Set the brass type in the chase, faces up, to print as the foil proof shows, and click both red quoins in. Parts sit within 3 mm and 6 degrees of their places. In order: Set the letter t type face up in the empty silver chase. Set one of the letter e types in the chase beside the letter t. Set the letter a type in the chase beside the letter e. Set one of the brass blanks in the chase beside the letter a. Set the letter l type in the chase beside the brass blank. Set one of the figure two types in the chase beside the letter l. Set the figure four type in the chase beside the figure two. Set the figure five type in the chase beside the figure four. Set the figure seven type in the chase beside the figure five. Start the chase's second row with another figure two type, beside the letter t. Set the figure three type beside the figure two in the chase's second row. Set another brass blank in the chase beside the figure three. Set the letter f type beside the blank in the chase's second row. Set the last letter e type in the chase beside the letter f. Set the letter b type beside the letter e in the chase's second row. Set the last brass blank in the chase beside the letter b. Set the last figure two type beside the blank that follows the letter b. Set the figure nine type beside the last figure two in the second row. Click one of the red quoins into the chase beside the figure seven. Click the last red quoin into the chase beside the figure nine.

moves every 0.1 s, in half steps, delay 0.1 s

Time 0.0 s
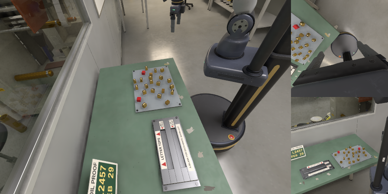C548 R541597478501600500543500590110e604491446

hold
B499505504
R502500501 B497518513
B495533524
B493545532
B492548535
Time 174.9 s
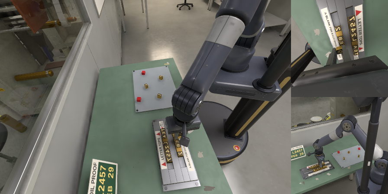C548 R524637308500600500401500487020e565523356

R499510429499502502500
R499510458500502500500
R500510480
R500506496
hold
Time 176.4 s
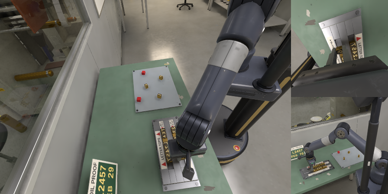C548 R524641295500600500401500489020e565531350

R501518503
R501516503
R501512503
R501510503
R500510504
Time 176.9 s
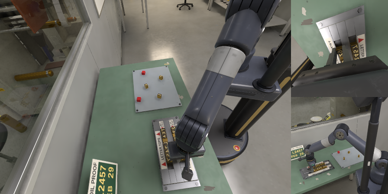C548 R524646295500600500401500489020e564533349

R499508506
R499504506
R499500506
hold
hold
R500500504500500500510
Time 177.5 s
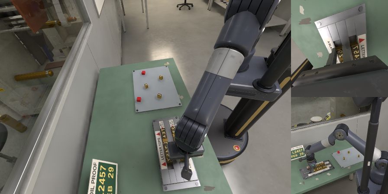C548 R524647295500600500401500489020e563534349

R501498503500500500509
hold
hold
R502494501
R501486503
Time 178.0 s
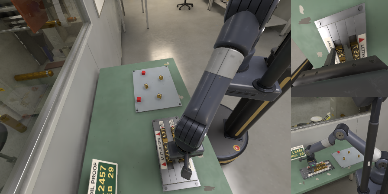C548 R524647296500600500401500489029e563533349

R501476503
R499468506
R494470522500502500500
R490474542
R482482569500504500500
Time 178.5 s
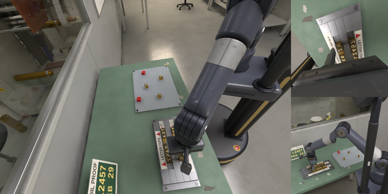C548 R523640300500600500401500490029e564528353

R476490590500508500500
R471496608500508500500
R467500615500508500500
R467500621502508501500
R467498621502508501500
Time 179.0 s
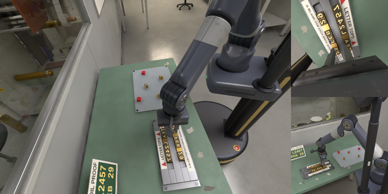C548 R516639325500600500400500497029e561520364

R468498617500508500500
R468500617500510500500
R468500617502510501500
R466498618502508501500
R468498617500508500500
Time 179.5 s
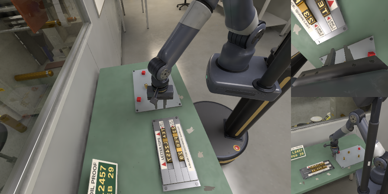C548 R507639358500600500400500505029e555514381

R468500617500508500500
R467498619502508501500
R467498619502508501500
R468498617502508501500
R468500617502510501500
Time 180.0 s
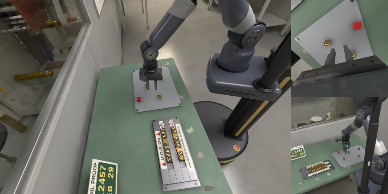C548 R497639393500600500401500513029e549513402

R467498619502510501500
R467498619500508500500
R469500616500508500500
R471504608502508501500
R475506592502506501500
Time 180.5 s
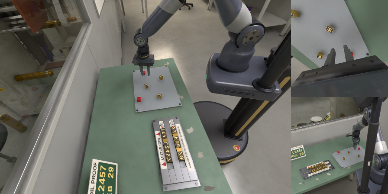C548 R489639421500600499402500521029e546516415

R480508572502504501500
R489508543502504501500
R497508521
R499504506
R501502503500500500500
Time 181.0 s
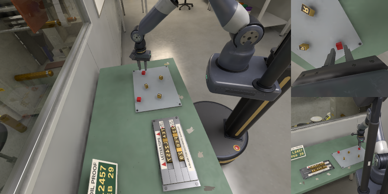C548 R485641435500600500403500524029e542520424

hold
R503500499
hold
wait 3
R503498499
hold
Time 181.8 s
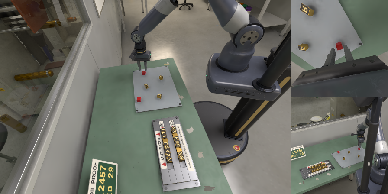C548 R485642435500600500403500524029e542521424

R503498499
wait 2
R502508501
R502516501
R502520501
R502518501
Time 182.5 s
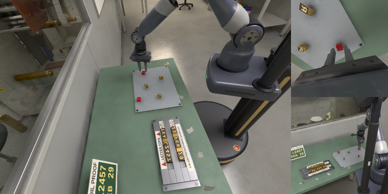C548 R485644435500600500403500524029e541522424

R502514501
R502508501
hold
hold
R502498501500500500471
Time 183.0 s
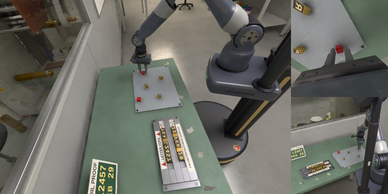C548 R485647435500600500403500524029e540524424

hold
hold
hold
hold
hold
R502492501
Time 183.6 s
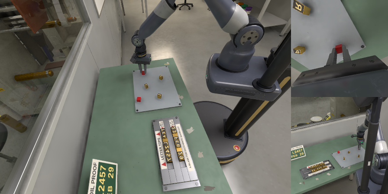C548 R485647435500600500403500524020e540524424

R503482499
R503470499
R504462495
R506462481500498500500
R510466458
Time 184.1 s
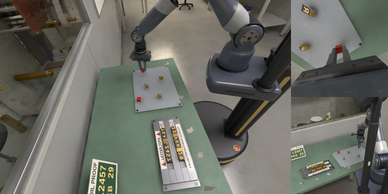C548 R485640433500600500403500523020e543519423

R515478430500496500500
R521490406500492500500
R523496392500492500500
R525498382498492499500
R524498379497492501500
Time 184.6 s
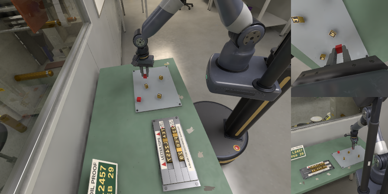C548 R490637411500600501402500518020e546515412

R525498377497492501500
R527498378500492500500
R527498378500490500500
R527498378498490499500
R525500382498492499500
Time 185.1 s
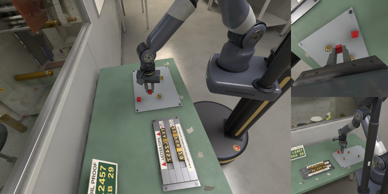C548 R496637377500600501400500510020e550514395

R524500381498492499500
R524498379498492499500
R526496380498492499500
R526498380499492502500
R525498382499492502500
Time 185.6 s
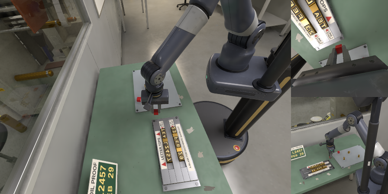C548 R502637344500600501400500502020e553517378

R524498379498490499500
R524498379498490499500
R524498381498492499500
R525500382498492499500
R523504387499492502500
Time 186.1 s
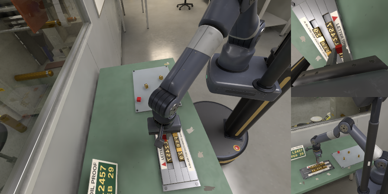C548 R509637307501600501400501493020e558529357

R520508408499494502500
R515510428498494499500
R508510458
R505508480
R502504495
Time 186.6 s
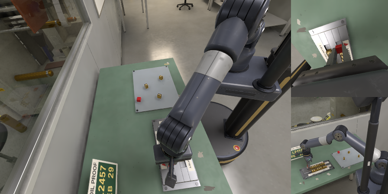C548 R513640290500600500401501489020e559539348

R502502501
hold
hold
R499498502
hold
R501500503
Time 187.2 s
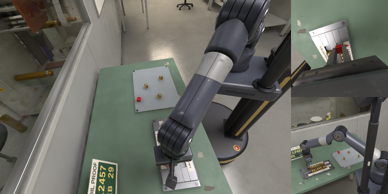C548 R513640290500600500401500489020e559539348

R501506503
R500514500
R500518500
R501516503
R501514503
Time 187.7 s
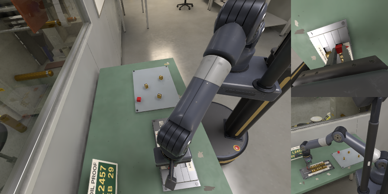C548 R513643290501600500401501489020e558541347

R501512503
R502512501
R502510501
R500508500
R500506500
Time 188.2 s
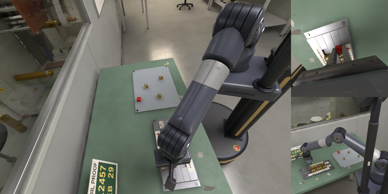C548 R513647290501600500401501489020e558543346

R502510501
R502512501
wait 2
R502518501
R502524501
R502530501
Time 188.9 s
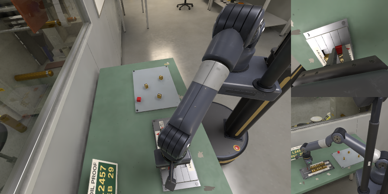C548 R513647290500600500401500489020e558544346

R502534501
R502538501
R502540501500500500500
hold
hold
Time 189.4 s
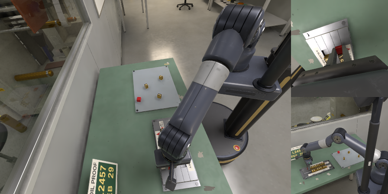C548 R513648290500600500401500489020e558544346

hold
R502522501
R502510501
R500502500
R500496500
R500494500
hold
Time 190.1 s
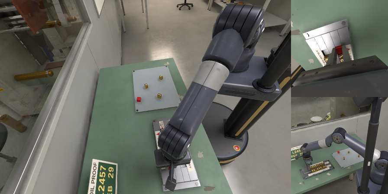C548 R513648290500600500401500489020e558544346

hold
R500496500500500500510
hold
R502498501
hold
R501494503
